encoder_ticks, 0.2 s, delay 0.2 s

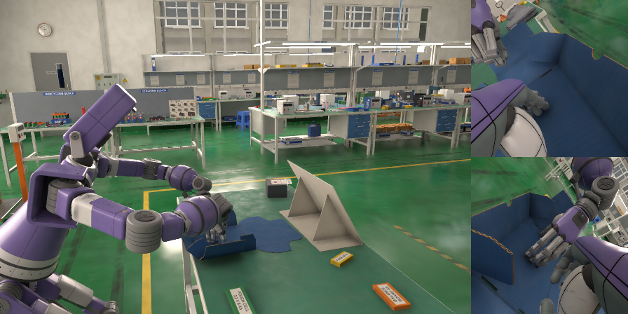R joints 108 47 -82 86 114 -53 -73, 581 -118 80, 28 12 -95, -8 99 10, 14, tips 18 26 107, 17 66 107, 6 44 79, -10 40 66. L joints 104 34 -84 81 104 -55 -50, 550 41 15, 2 -2 -100, -5 100 -2, 96, tips 16 9 122, 21 -106 124, 4 -106 125, -12 -107 121. Torso joints 346. Base. Camera 332 -1288 691, 25 94 -24, 97 -26 -2
3280,2583,1114,3026,3340,1447,1217,14,18,26,107,17,66,107,6,44,79,-10,40,66,3229,2430,1094,2967,3229,1419,1475,96,16,9,122,21,-106,124,4,-106,125,-12,-107,121,346,0,0,2048

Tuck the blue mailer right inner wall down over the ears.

3304,2418,1150,2702,3392,1357,1054,13,18,27,107,17,66,107,6,43,76,-10,40,65,3220,2420,1084,2949,3227,1412,1461,96,13,8,122,21,-106,125,5,-105,127,-13,-106,122,346,0,0,2048
